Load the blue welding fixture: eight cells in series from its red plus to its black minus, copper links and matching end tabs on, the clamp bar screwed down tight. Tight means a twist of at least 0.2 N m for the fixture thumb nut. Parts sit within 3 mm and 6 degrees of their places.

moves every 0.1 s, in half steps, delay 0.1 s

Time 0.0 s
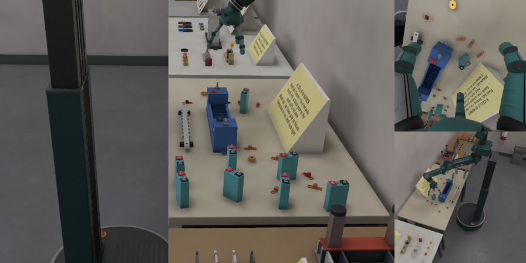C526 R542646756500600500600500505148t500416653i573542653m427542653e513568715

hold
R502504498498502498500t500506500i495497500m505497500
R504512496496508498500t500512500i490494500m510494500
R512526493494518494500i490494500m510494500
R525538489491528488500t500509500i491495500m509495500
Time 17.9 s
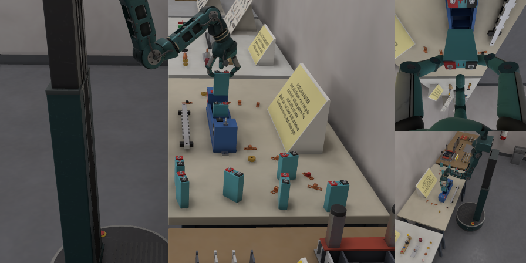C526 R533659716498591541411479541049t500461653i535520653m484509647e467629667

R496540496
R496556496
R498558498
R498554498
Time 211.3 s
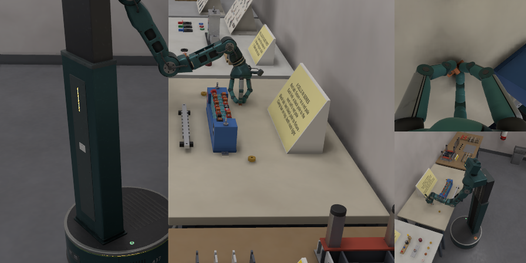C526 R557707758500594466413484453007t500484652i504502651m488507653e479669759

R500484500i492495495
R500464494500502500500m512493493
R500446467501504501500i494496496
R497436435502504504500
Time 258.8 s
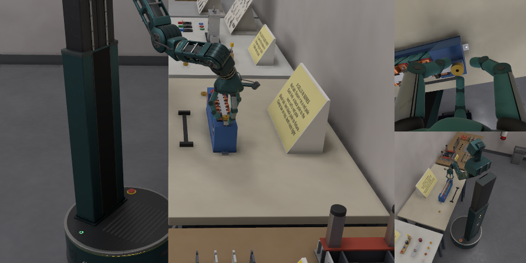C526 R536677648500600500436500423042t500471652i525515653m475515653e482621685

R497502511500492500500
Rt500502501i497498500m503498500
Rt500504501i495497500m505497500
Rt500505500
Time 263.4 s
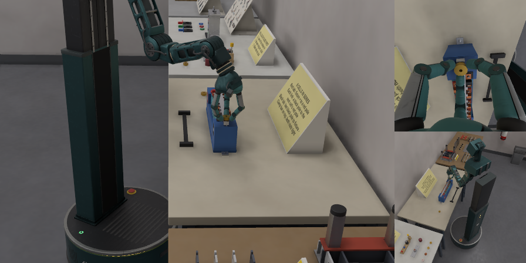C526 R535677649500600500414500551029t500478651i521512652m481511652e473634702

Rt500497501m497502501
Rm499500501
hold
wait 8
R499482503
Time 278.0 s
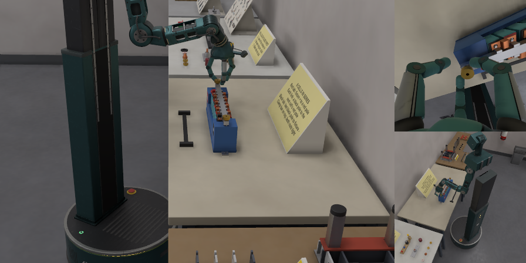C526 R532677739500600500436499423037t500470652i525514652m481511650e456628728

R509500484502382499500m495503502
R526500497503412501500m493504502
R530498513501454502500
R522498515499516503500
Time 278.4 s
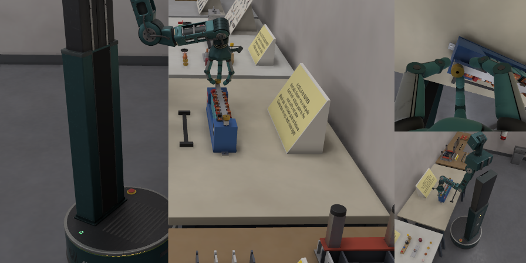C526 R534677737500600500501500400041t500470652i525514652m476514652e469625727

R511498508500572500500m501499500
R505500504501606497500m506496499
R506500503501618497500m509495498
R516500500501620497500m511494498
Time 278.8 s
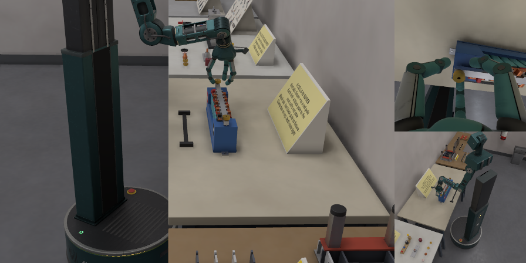C526 R535677737499600499452499412047t500470652i525514652m467519654e461627728

R526500493501616497500m511493497
R507500501500556496500m512493497
R472500515499472498500m512493497
R453500510500412500500
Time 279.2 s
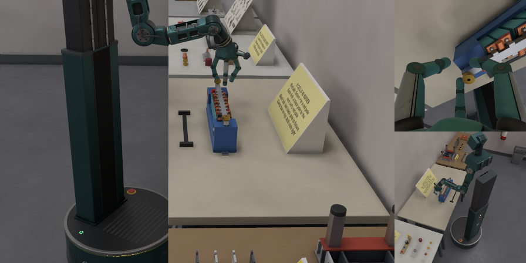C526 R537677738500600500413500451041t500470652i525514652m476514652e455628729

R458498489500388500500
R482500480502382499500m501499499
R508500485503382501500m496502501
R527500499501412502500m494503501
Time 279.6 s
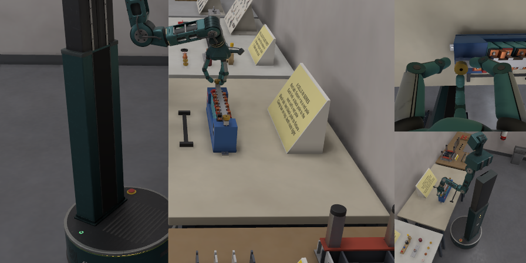C526 R530677736501600499473499404037t500470652i525514652m481511651e463627727

R531500515501454502500m494503502
R522500515501514502500
R511498508502570499500m501499500
R505500504501606497500m506497499
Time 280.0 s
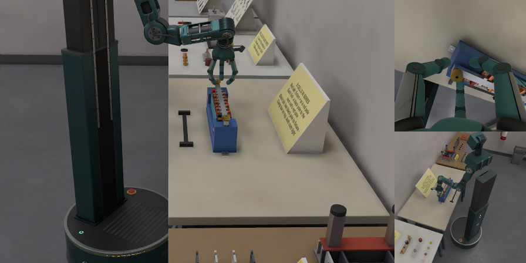C526 R536677737499600499489499401047t500470652i525514652m468518654e467626727

R507500505501616497500m508495498
R516500500501618497500m510494497
R524500494501616497500m511494497
R505500502501556497500m512493497
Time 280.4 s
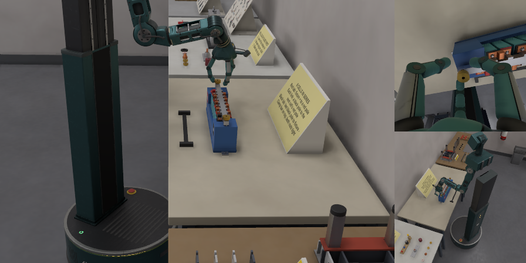C526 R537677737499600500420499440046t500470652i525514652m469518654e458628729

R472500515501472497500m512493497
R453502510499412498500
R458500489500386500500
R482498480500380500500m499500500
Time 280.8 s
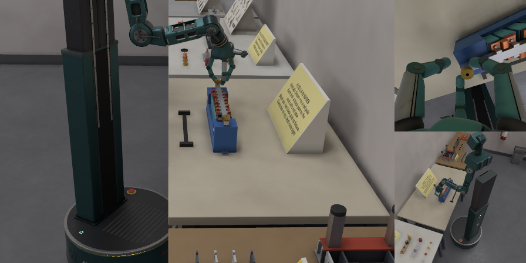C526 R531677738500600499444499417037t500470652i525514652m481511651e456628728

R509498484503382501500m495503501
R517500493503416501500
R511500499503460501500m495503501
hold
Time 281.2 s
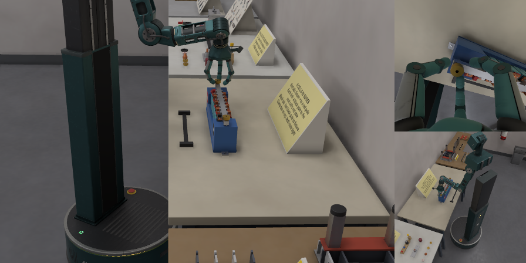C526 R533677736501600500498500400040t500470652i525514652m477513652e467626726

hold
hold
hold
hold
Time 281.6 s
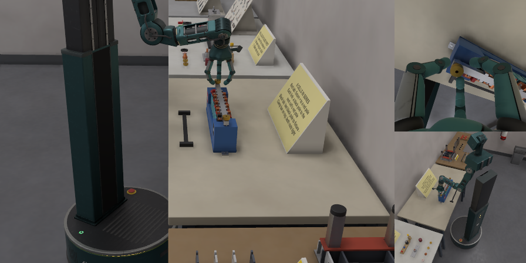C526 R532676736501600500500500400042t500470652i525514652m475515652e467626726

R504502500
hold
hold
hold
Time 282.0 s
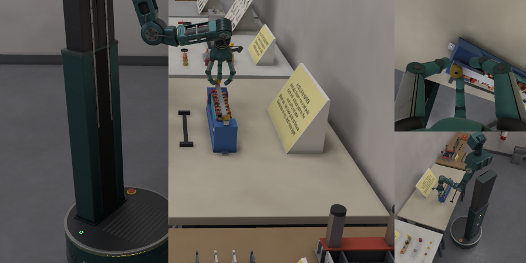C526 R533677736500600500500500400042t500470652i525514652m475515652e467626726

R510500510498494501500
R521500518498496501500
R521500514500538500500
R512500505502586499500m503498500
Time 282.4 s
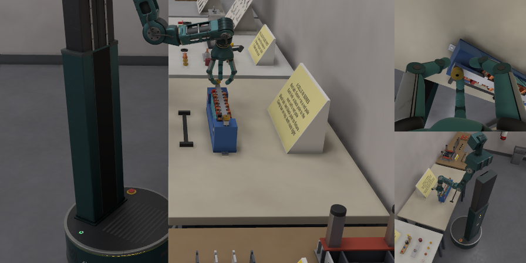C526 R535677738500600499499499400046t500470652i525514652m470518653e469625727

R506500503502612499500m508495499
R511500503499618498500m511494498
R519500497498616496500m512493497
R521500493500602496500m513493497
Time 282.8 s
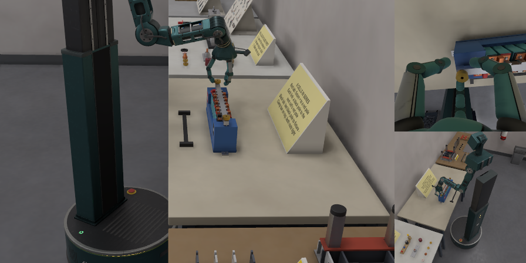C526 R536677738498600500429498429047t500470652i525514652m468518654e459627729

R497500504500532496500m513493497
R466500516499452498500m512493497
R452502503500400500500
R461500482500382500500m502499499
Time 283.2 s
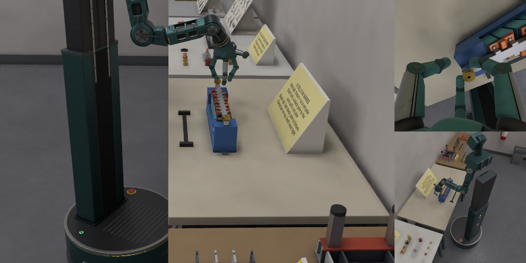C526 R533677739499600499432499426037t500470652i525514652m481511651e455628729

R490498478502380499500
R516500487503388501500m496502501
R529500503501424502500m494504502
R529500516501470502500m494504502
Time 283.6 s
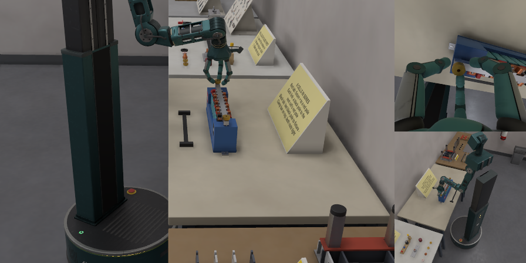C526 R532677736501600500495500400038t500470652i525514652m479512651e467625726

R519498515500532500500m497502500
R508498507500584500500m502499499
R505500504502610499500m507496498
R511500503501616497500m509495498
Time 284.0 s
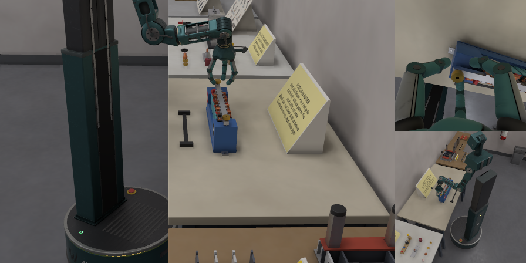C526 R535677737499600499454499411048t500470652i525514652m467519654e463627728

R520500498501618497500m511494497
R522498495500602496500m512493497
R497498506500530496500m513493497
R464500517499450498500m512493497
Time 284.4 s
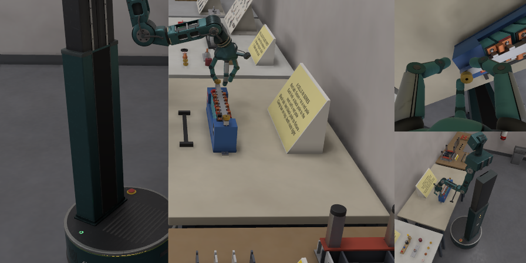C526 R538676737500600500410500456043t500470652i525514652m472516653e457628729

R452502503500400500500
R462500484500382500500m503498499
R490500481503380501500m501500499
R514500488501388502500m497502501
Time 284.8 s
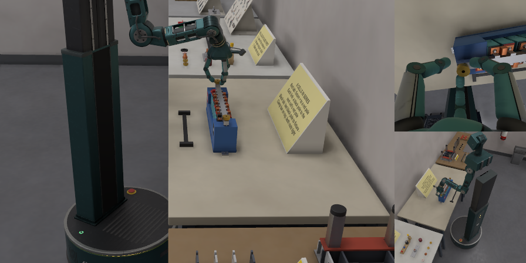C526 R530677736501600499469499405037t500470652i525514652m481511650e460627727

R530500504501424502500m494503502
R529500516m494503502
R519498515503532501500m497502501
R508498507502584499500
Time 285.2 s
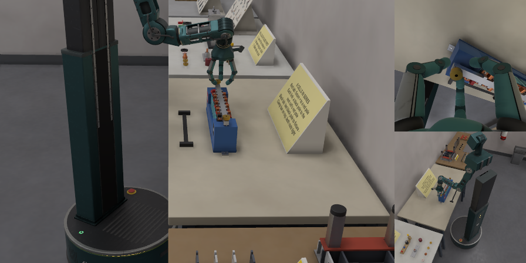C526 R535677737500600499500499400045t500470652i525514652m470517653e469625727

R505500504502612499500m506496498
R509502504502618499500m509495498
R520500498501618497500m511494497
R522500495500604496500m512493497
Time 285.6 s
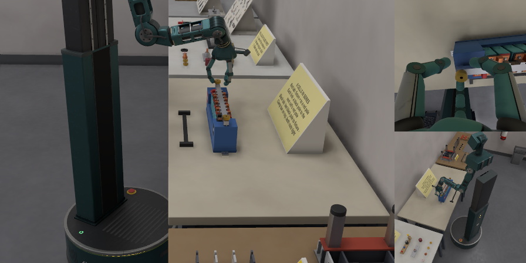C526 R536677737498600500429499429047t500470652i525514652m467519654e459628729

R497498506500532496500m513493496
R464500517499452498500m512493496
R452500503498402501500m507496498
R464500483500384500500
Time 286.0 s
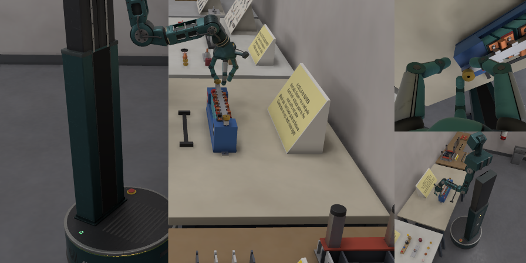C526 R534677739500600499425499434038t500470652i525514652m479512650e455628729

R491500480503378501500m501500500
R515500490503386501500m496502501
R528500505503422501500m494503502
R529500516501470502500m494503502
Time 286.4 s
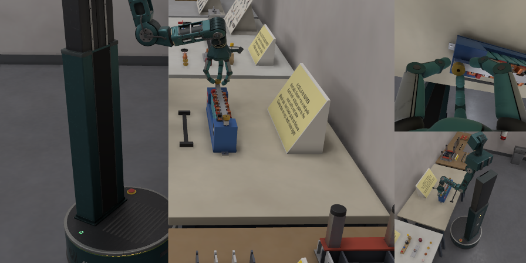C526 R533677736501600499495499400039t500470652i525514652m479512651e467625726

R518498513501532502500m497502501
R508498507500584500500
R505500504502612499500m506496499
R509500504501618497500m509495498
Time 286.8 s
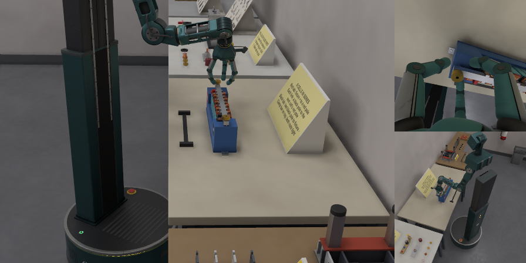C526 R535677737499600499464499407047t500470652i525514652m467519654e463627728

R520500498501618497500m510494498
R522500495501602497500m512493497
R497500506500530496500m512493497
R464500517499450498500m512493496
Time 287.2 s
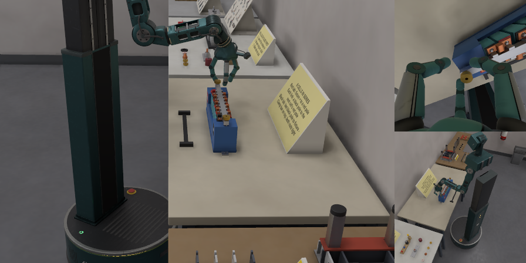C526 R538677737499600500411499455044t500470652i525514652m472516653e457628729

R452500503500402500500
R465500485500384500500m503498499
R490500481502380499500m501500500
R513500486503388501500m496502501
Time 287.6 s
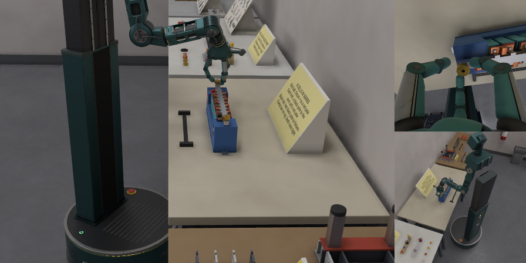C526 R530677737500600499459499409037t500470652i525514652m481511650e460627727

R517500493503428501500m494503502
R509500500501470502500
hold
hold
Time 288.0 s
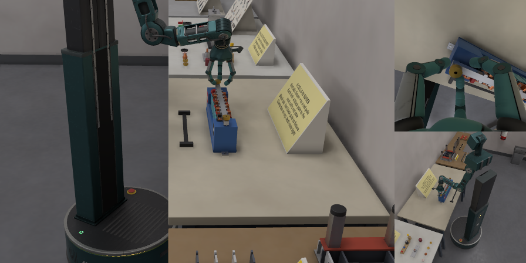C526 R533677736500600499500499400041t500470652i525514652m476514652e467626726

R496498500
hold
R507500505501498502500
R519500515500492500500
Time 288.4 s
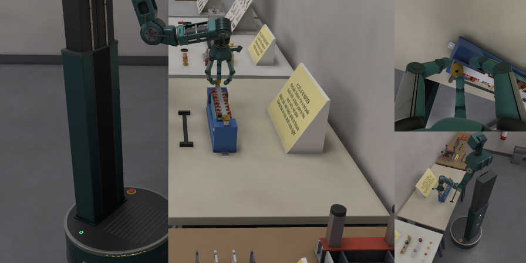C526 R532677736500600500500500400041t500470652i525514652m475514652e468625726

R522500515500514500500
R514500509500564500500
R509502504502602499500
R509502504501616497500m508495498
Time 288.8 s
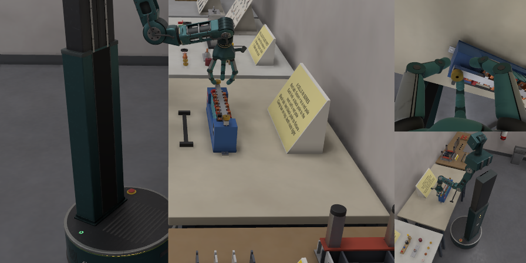C526 R535677737499600499474499403047t500470652i525514652m468519654e465626727

R514500501498618496500m510494498
R524500494498616496500m512493497
R512500498500570496500m512493497
R480498513500488496500m512493496
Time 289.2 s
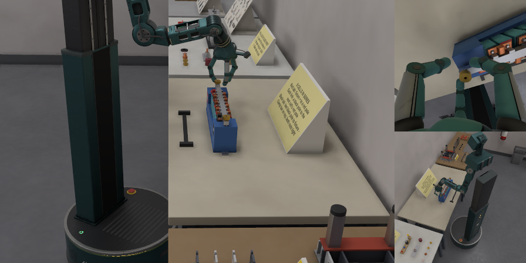C526 R538677737499600500412499452045t500470652i525514652m471517653e457628729

R454500511499422498500m509495497
R455500492500392500500
R478500480501382502500
R505500484503380501500m497502501
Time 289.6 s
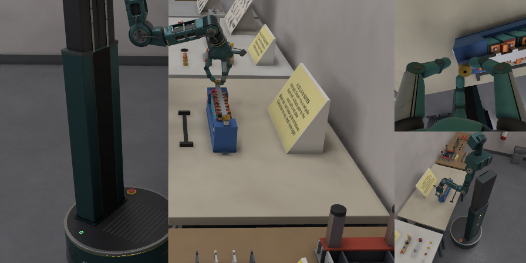C526 R530677737500600499449499414037t500470652i525514652m481511650e458628728

R523500497503404501500m494503502
R531500511501444502500
R525498516501500502500m496502501
R512498509500560500500
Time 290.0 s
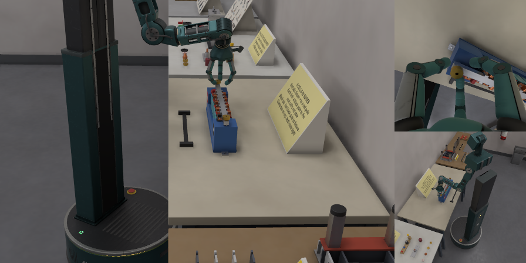C526 R535677737500600499498499400046t500470652i525514652m470518653e469625727

R506500503502600499500m505497499
R506500503502616499500m508496498
R514500501501620497500m510494498
R525500496498618496500m511494498
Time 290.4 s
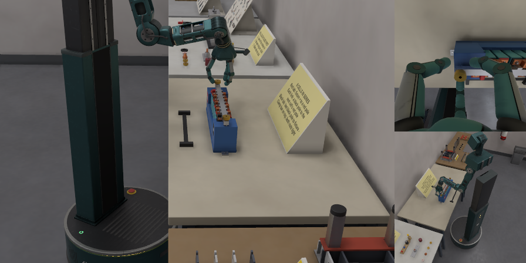C526 R536677737498600500437499422047t500470652i525514652m467519654e459627728

R512500501500570496500m512493497
R478498514501488497500m512493497
R454500511500422500500m509495497
R457500492500390500500
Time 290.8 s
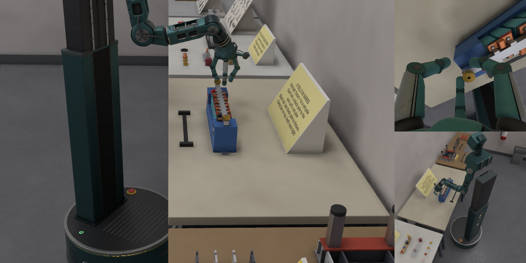C526 R535677739499600500419499441039t500470652i525514652m478513651e455628729

R478500480502380499500m499501500
R505500484502380499500m495503501
R523500497501404502500m494503502
R529500512501444502500
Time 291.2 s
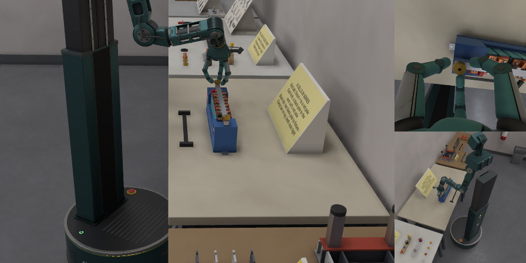C526 R533677736501600499495499400040t500470652i525514652m477513651e466626727

R524498514501502502500
R512498509501562502500
R506500503502602499500
R507500505501616497500m508495498
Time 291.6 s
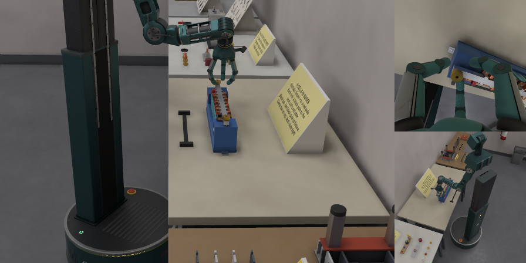C526 R535677737499600499475499403047t500470652i525514652m468519654e465626727

R514500501501618497500m510494497
R524500494501618497500m511493497
R511500499500572496500m512493497
R481498515500490496500m513493496
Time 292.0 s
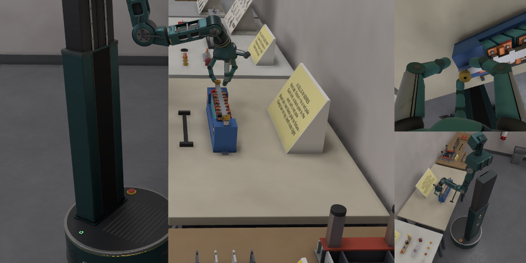C526 R538677737499600500412499452045t500470652i525514652m470517653e457628729

R457500512499422498500m510494497
R458500493500390500500
R478500480500382500500m501499500
R504500482501380502500m496502501
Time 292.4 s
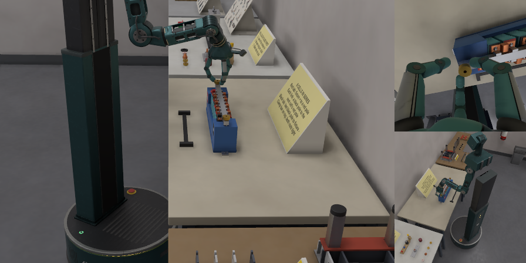C526 R530677737501600499459499409036t500470652i525514652m481511650e458628728

R523500497501404502500m494504502
R531498511504444503500
R524498514501502502500m496502501
R512498509500562500500
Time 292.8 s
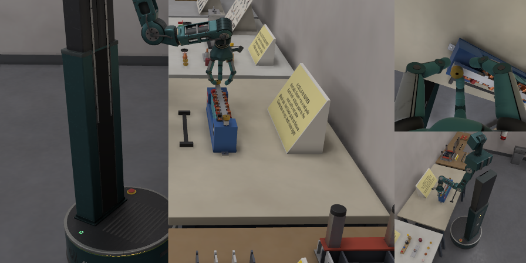C526 R535677737500600500502500400044t500470652i525514652m472516653e469625727

R506500503500602500500
R507500505502616499500m508496498
R516500500501620497500m509495498
R524500494500618496500m511494498
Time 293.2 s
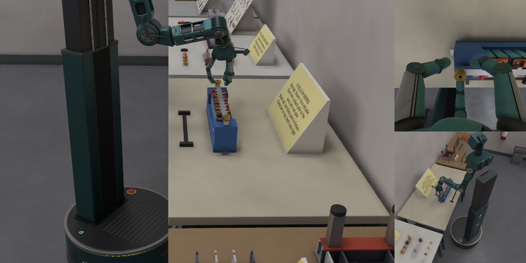C526 R536677737498600499438499422047t500470652i525514652m468519654e460627728

R511498499500572496500m512493497
R478498514500488496500m513493497
R455502513500422500500m510494497
R458500493500390500500
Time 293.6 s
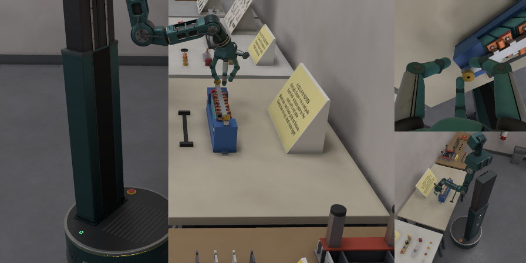C526 R535677739500600499419499441039t500470652i525514652m478513651e455628729

R478500480502380499500m500500501
R505500484503382501500m495503501
R516500491501408502500m494503501
R512498498501452502500m495503501
